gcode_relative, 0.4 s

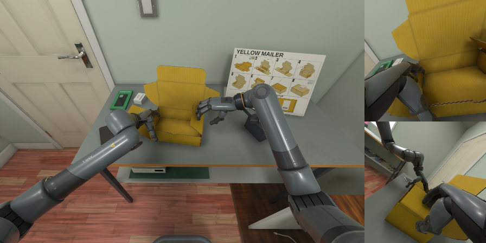R 558 -102 108, 8 41 -91, 16 89 42, 47, tips 17 15 123, 26 78 125, 6 79 125, -15 79 121. L 571 119 46, 9 -40 -91, -99 -10 -6, 96, tips 17 22 117, 30 -114 119, 6 -117 119, -19 -116 116. Base. Head 0 47. Camera 130 0 554, 68 0 -73, 0 -100 0

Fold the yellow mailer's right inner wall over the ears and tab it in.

T1 G91 G1 X-2.0 Y7.1 Z-2.2 A0.0 B0.0 C-0.5 S47.3
T2 M100 (index) 0.0 -1.4 0.1
